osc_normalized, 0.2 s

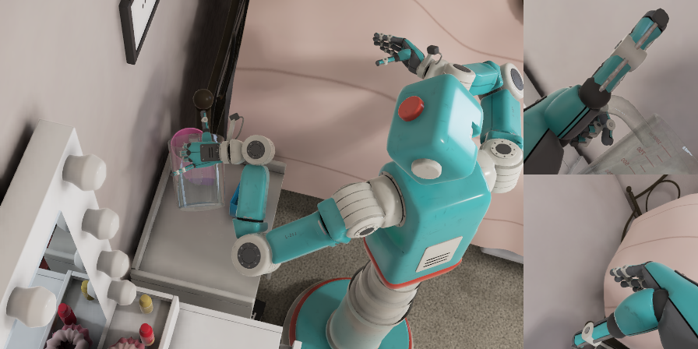R 337 -9 524, 39 91 -12, 89 -41 -18, 63, tips 10 -8 81, 14 69 82, 3 70 83, -8 70 80, -19 69 68. L 323 402 364, 52 47 -71, 8 -85 -51, 0, tips 81 -13 27, 6 -16 60, 4 -25 43, -6 -24 39, -37 -88 38. Camera -362 588 1609, 41 -23 -88, -35 -94 8

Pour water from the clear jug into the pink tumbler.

[0.000, 0.000, 0.000, 0.000, 0.000, 0.000, -1.00, 0.000, 0.000, 0.000, 0.000, 0.000, 0.000, 0.000, 0.000, 0.000, 0.000, 0.000, 0.000, 0.000, 0.000, 0.000, 0.000, 0.000, 0.000, 0.000, 0.000, 0.000, 1.00, 0.000, 0.000, 0.000, 0.000, 0.000, 0.000, -0.006, -0.006, -0.001, -0.007, -0.001, 0.004, 0.000, 0.000, 0.000]
